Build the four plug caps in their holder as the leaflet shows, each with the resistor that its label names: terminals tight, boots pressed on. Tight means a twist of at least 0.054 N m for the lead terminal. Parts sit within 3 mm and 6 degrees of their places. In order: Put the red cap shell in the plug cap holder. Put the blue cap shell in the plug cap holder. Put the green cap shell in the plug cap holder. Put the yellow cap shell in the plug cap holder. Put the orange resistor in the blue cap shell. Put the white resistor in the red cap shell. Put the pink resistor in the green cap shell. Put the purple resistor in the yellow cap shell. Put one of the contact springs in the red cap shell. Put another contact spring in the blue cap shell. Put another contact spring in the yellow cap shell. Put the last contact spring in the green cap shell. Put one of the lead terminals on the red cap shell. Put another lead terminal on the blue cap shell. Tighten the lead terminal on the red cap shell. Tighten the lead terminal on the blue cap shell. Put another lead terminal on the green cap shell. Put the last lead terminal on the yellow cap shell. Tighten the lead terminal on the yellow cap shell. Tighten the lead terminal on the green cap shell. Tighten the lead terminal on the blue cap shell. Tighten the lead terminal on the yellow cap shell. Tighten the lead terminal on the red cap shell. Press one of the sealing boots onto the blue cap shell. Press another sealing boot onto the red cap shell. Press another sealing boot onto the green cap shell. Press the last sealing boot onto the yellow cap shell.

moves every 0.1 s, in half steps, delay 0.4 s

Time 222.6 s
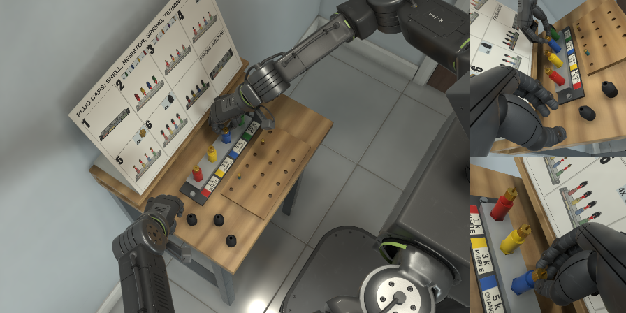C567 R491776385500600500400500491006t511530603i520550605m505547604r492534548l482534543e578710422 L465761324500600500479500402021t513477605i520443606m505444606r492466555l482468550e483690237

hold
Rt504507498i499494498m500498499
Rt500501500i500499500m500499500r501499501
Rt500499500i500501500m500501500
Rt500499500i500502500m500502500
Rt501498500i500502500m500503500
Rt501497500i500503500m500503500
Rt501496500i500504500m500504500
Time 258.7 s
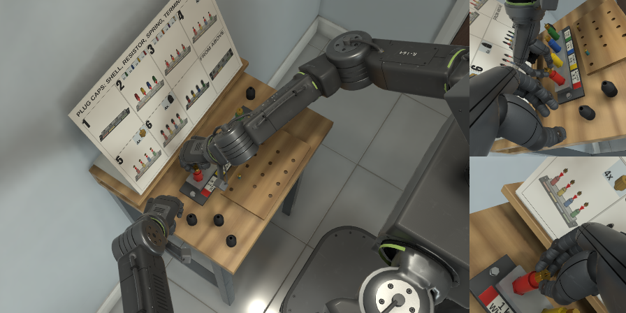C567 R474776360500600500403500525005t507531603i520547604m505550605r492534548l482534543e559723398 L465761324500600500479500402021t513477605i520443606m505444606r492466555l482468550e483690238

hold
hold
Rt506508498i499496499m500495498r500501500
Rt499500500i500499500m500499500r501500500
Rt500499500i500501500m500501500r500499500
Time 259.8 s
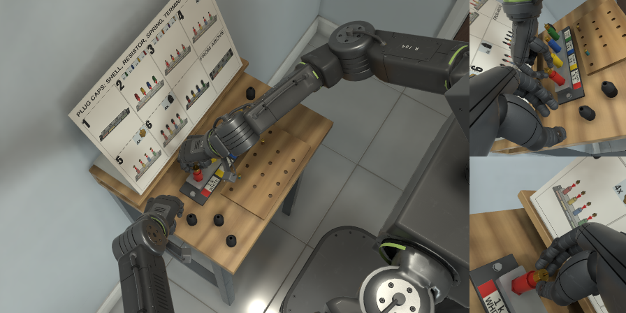C567 R474776360500600500401500512011t508528604i521551605m505552605r492534547l482535542e559721400 L465761324500600500479500402021t513477605i520443606m505444606r492466555l482468550e483690237

Rt502498501i499501500m500501500r500499505l500499503
R503500500500482500500t502498501r500499504l501498503
R503500500500448500500t502499501l500499504
R503500503500418500500i500501500r500500502
R503498503500402500500l500500503
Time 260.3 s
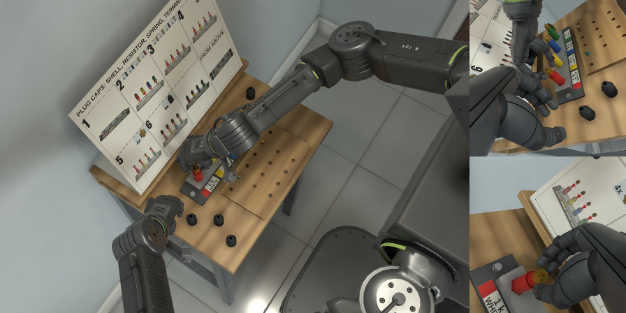C567 R474776360500600500401500512018t511524604i520555605m505555605r491534549l482534544e559721400 L465761324500600500479500402021t513477605i520443606m505444606r492466555l482468550e483690237

R501496504499396501500r500500502
R500496503497396503500
R499494501497414503500r500500502
R499494499497446503500
R501494499496474501500
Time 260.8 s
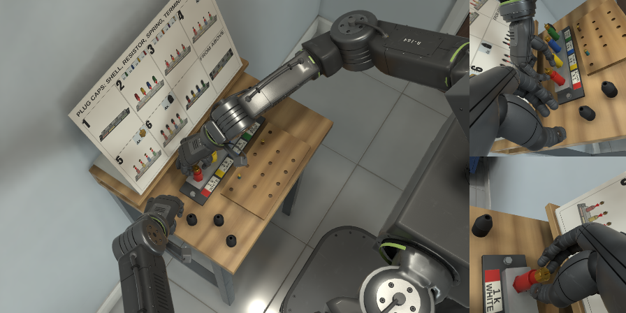C567 R475776360502600501408502460020t512523605i520556605m505556605r491534553l482533549e559716404 L465761324500600500479500402021t513477605i520443606m505444606r492466555l482468550e483690237

hold
hold
R503498500
hold
Rt500504500i500498500m500497500
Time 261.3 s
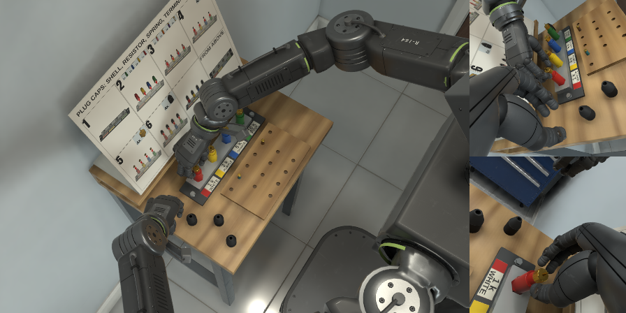C567 R474776360500600500431500428020t512523605i520556605m505556605r491534555l482533550e557715402 L465761324500600500479500402021t513477605i520443606m505444606r492466555l482468550e483690237

Rt500506500i500496500m500495500
Rt500506500i500496500m500495500
Rt500506500i500495500m500495500
Ri500495500m500495500
Rt500500499i500495500m500499499
Rt501509497i499498499m500497498
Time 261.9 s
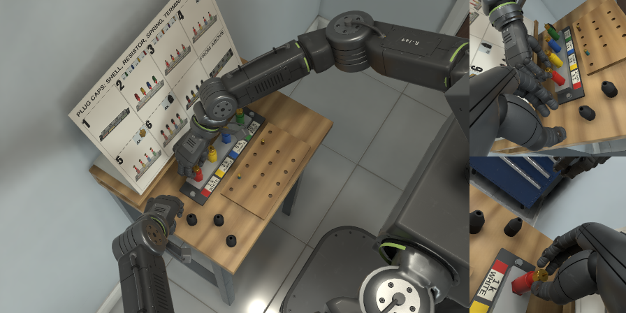C567 R474776360500600499431500428012t513528605i520553605m505552605r491534555l482533550e557715402 L465761324500600500479500402021t513477605i520443606m505444606r492466555l482468550e483690237

Rt502516494i499496498m499494497r500500498l501501498
R503498500501506501500t502518494i499495498m499493497
R503498500503534500500t501514495m500494497r500500497
R503500500503568500500i499494498l500500498
R506500497503600500500t501513495i498493497m500493497r500500498e517514509
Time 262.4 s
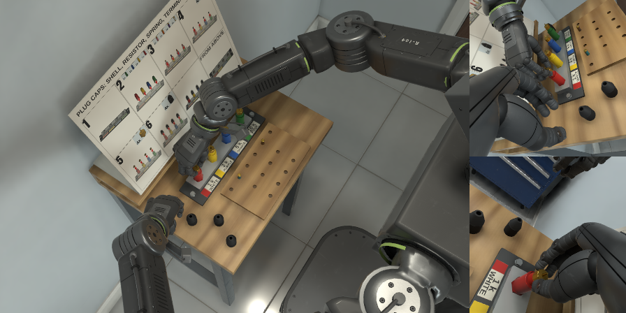C567 R474776360500600499431500428008t513530604i520551605m505550605r491534555l482533549e557715402 L465761324500600500479500402021t513477605i520443606m505444606r492466555l482468550e483690237

R506500497501620501500t503516494i498492497m499491496r500500498l500500498
R503498497500638503500t505518493m499490496r500500498
R500498500500644506500t507518493r500500498l500501498e485544445
R500496503501614507500t510518493m500489495r500501498
R501496501r500501498l500501498
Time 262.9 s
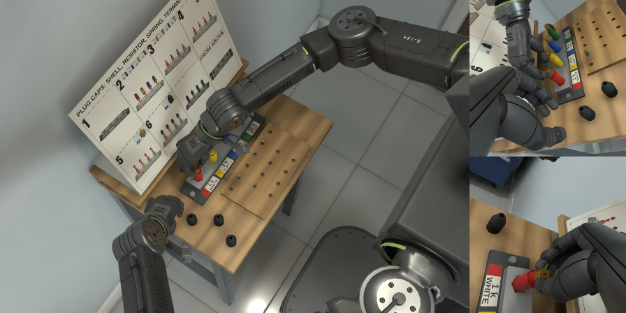C567 R475776360502600501405502469006t509531604i520549605m505551605r491534551l482534546e559716404 L465761324500600500479500402021t513477605i520443606m505444606r492466555l482468550e483690237

R501496501501504501500t513517494
R503498500500458500500
R504498501500452500500t512515495i498492497m499494497r500501499
R504498501500468500500t511516494i497489496
Ri497487495m499496498r500501499
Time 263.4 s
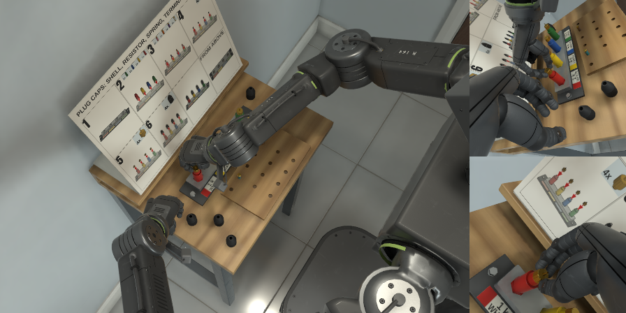C567 R474776360500600501406500534004t508532603i520550605m506548604r492534548l482535543e558722397 L465761324500600500479500402021t513477605i520443606m505444606r492466555l482468550e483690238

Rm500498500r500501499
Rm500499500
hold
Rt505510497i498491497
Rt501502500i500498500m500500499
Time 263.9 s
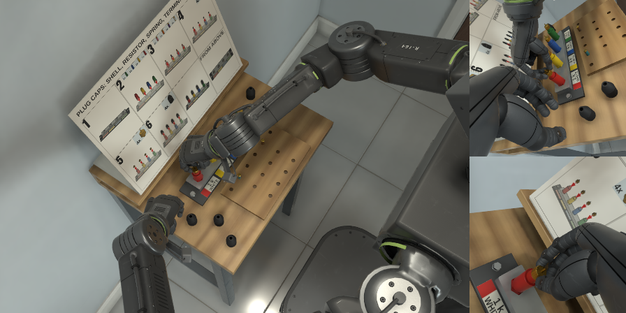C567 R474776360500600501401500513002t511533604i520553606m505544603r492536547l482535543e559721400 L465761324500600500479500402021t513477605i520443606m505444606r492466555l482468550e483690237

Rt500499500i500501500m500501500
Rt501499500i500502500m500502500
Rt501498499i499502499m500503500
Rt501497500i500502500
Rt501492500i500505500m500507501r500499502l500500501
Ri500503500m500507502r500499503l501498503
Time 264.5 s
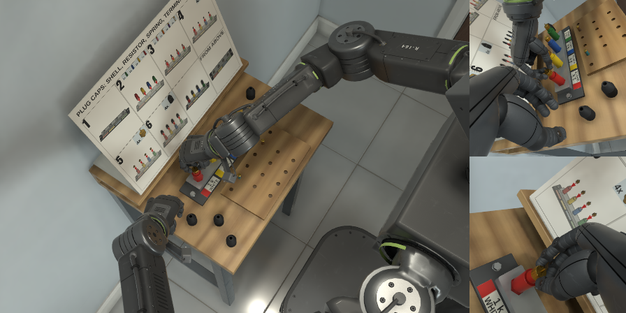C567 R474776360500600501401500513005t510532604i521554606m505545603r492536547l482535543e559721400 L465761324500600500479500402021t513477605i520443606m505444606r492466555l482468550e483690237

Ri499500500m500507502r500497504l501498504
Rt501498500r500499505l500499502
R503498500500486500500i500498500l500500501
R503500500500456500500t501499501r500501503l500500501e501478518
R501500501500424500500r500500502
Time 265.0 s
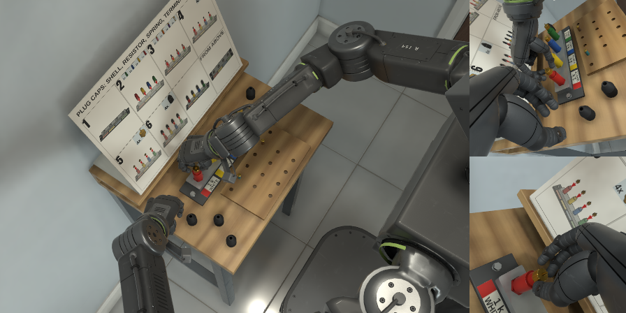C567 R474776360500600501401500513019t512524604i520559606m505553604r492535549l482534545e559721400 L465761324500600500479500402021t513477605i520443606m505444606r492466555l482468550e483690237

R501498501499404499500m500501500r500500502l500500501
R501496501497396500500l500500501
R500494503499396501500l500500501
R499494501497408503500l500500501
R500494500497438503500l500500501
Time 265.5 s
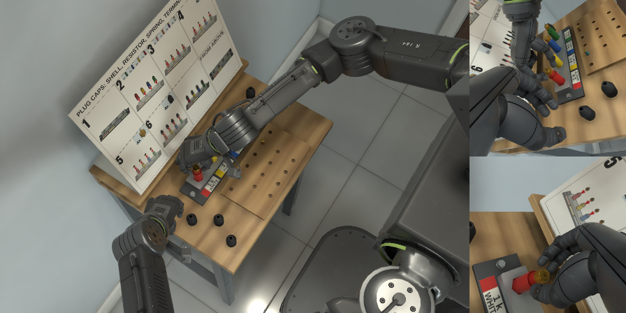C567 R474776360501600501401501485021t513522605i520557606m505556605r492534554l482533547e559716404 L465761324500600500479500402021t513477605i520443606m505444606r492466555l482468550e483689238

Rl500500501
hold
Rl501500501
hold
Rt500499500i500501500m500501501 Lt500501500
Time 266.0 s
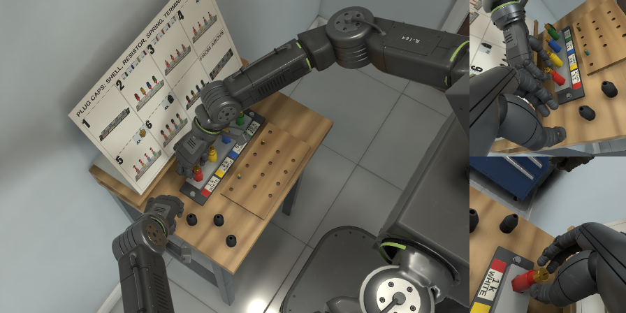C567 R474776360500600501429501430021t513522605i520557606m505556605r492534555l482533549e557714402 L465761324500600500479500402021t513477605i520443606m505444606r492466555l482468550e483689237

R507498490500506500500t500493500i500506500m500506501 L500498497500492500500t500506500i500494500m500494500
R514498478500514500500i500507500m500507500 L496498493500484500500t500508500i500493500m500493500
R528498451500528500500 L488502481500466500500
R543500424500544500500 L482512470500450500500
R555500399500556500500 L474530461500436500500
R562498383499566501500 L472546460500432500500
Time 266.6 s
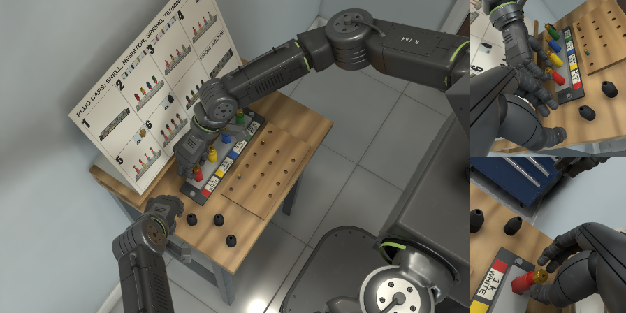C567 R474776359500600501429501429028t513519605i520560606m505560606r492534555l482533550e557714403 L464761324500600500481500402027t513480605i520440606m505441606r492466555l482468550e484689237

R562496378497570503500 L476566467500442500500
R560496378497572503500 L485578476500458500500e497520508
R552496393499564504500 L492576486500474500500e491522520
R544502413500554503500 L499564493
R530512442500536503500 L501542499
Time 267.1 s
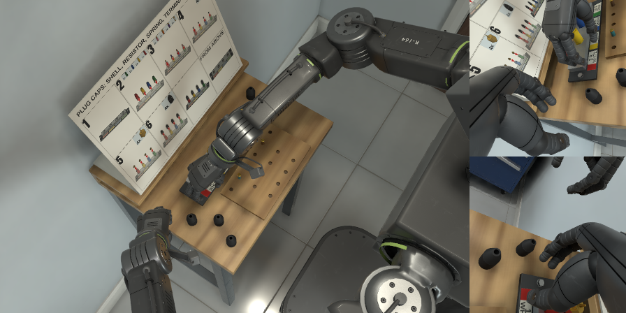C567 R484777341502600501409502458035t513516605i520564606m505564605r492534555l482533550e558718401 L459766317500600500520500402036t513485605i520437606m505437606r492466555l482468550e487690232

R519524468500520500500 L503522500
R510530487
R506526497
R506516500
R503508500
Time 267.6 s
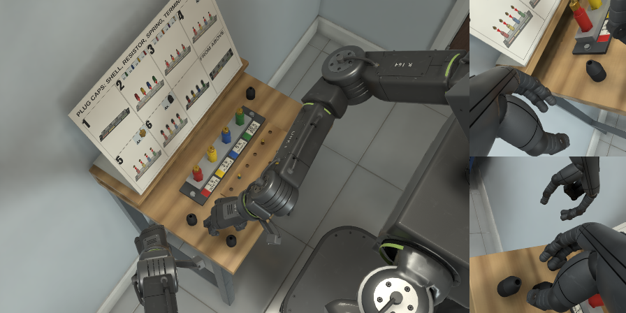C567 R493777322500600500400500496035t513516605i520564606m505564605r492534555l482533550e557729388 L457780314501600500535500406036t513485605i520437606m505437606r492466555l482468550e485694235

hold
hold
hold
R503510500
R504524501e501504496
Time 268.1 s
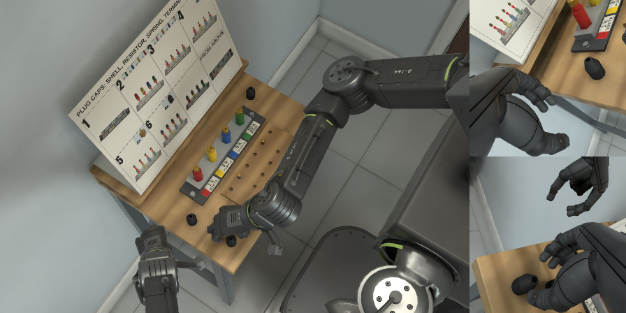C567 R494782321500600500400500498035t513516605i520564606m505564605r492534555l482533550e558731386 L457781314501600500535500406036t513485605i520437606m505437606r492466555l482468550e485694235

R504532501e503508494
R504532501499500501500e506508494
R501530501e504510493
R501526501
R501522501
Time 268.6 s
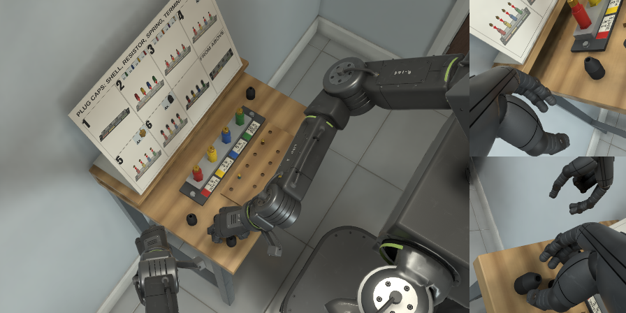C567 R494785321500600500400500498035t513516605i520564606m505564605r492534555l482533550e558731386 L457781314501600500535500406036t513485605i520437606m505437606r492466555l482468550e485694235

R503516500
hold
hold
hold
hold
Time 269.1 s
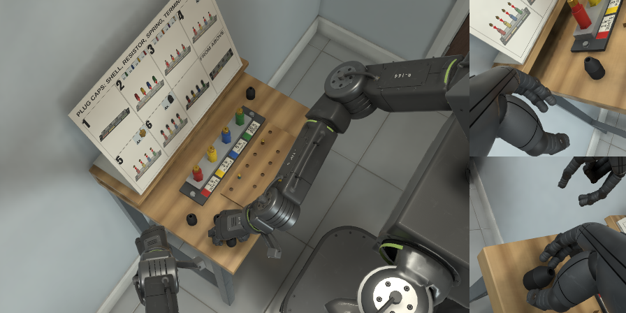C567 R494791321500600500400500498035t513516605i520564606m505564605r492534555l482533550e559733385 L457781314501600500535500406036t513485605i520437606m505437606r492466555l482468550e485694235

Rt500508500i500494500m500495500
hold
Rt500507500i500494500m500495500
Rt500506500i500494500m500495500
Rt500505500i500494500m500495500
Rm500495500
R503490500t500503499m500499500 L504494501
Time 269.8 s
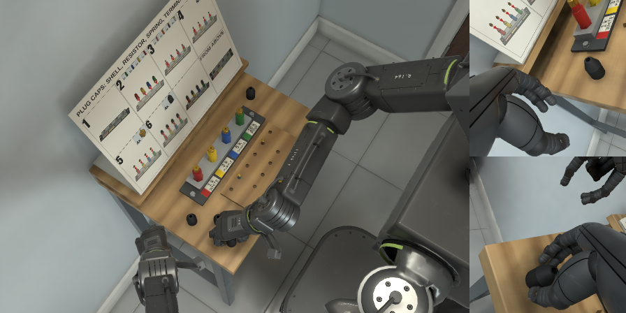C567 R494791321500600500400500498024t513522605i520558606m505559605r492534555l482533550e559734384 L457781314501600500535500406036t513485605i520437606m505437606r492466555l482468550e485694235

R503476500t501509498i499496499m500498499r500500499l500500499 L504484501
R503448500t501513496i499494498m500497498r500500497l500500498 L504478501
R503418500m500496498 L503478500
R503394509i499493498m500495498l501500498e478458527 L507482507
R501380521500502500500t502511497i499492498r500500498l501500498e471434539 L515490519
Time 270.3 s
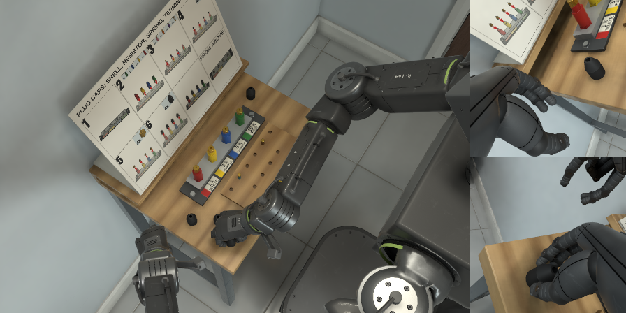C567 R494791321500600500400500498018t512524605i521555606m505555606r492534555l482533550e559733385 L457780314501600500535500406036t513485605i520437606m505437606r492466555l482468550e485694235

R499388551r500500498e471406562 L532496541
R497408586500504500500e482384585 L553498571499502501500
R497436620501504499500r500500498l500500498e507390599 L564498589
R497464643501506499500e535418599 L565498593
R498484653500506497500e560450593 L553504574501500501500
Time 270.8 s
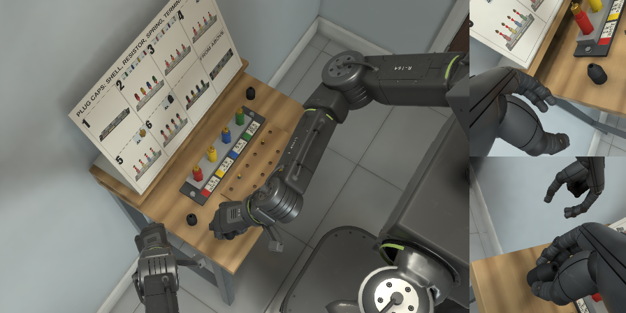C567 R494772323499600499400499499016t512526605i521554606m505556605r492534552l483533547e555723392 L458777316501600500535500406036t513485605i520437606m505437606r492466555l482468550e485693235

R497494654499508499500r500501498l500501499e571468584 L536514546
R497496654e577482573 L520522523
R497498654500506500500e576484563 L510526507
R497500646501506501500e569482553 L504520501
R497500629501506501500r499501499l500501499 L503514500
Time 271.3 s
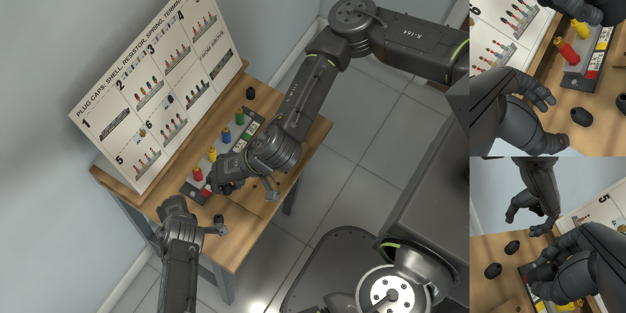C567 R492762349500600500400500502016t512526605i521554606m505555605r492534550l483533545e562707412 L469777332500600499534499406036t513485605i520437606m505437606r492466555l482468550e482699245

R497506598
R501516561
R501524530500502500500 L501498499
R501526510
R503520503
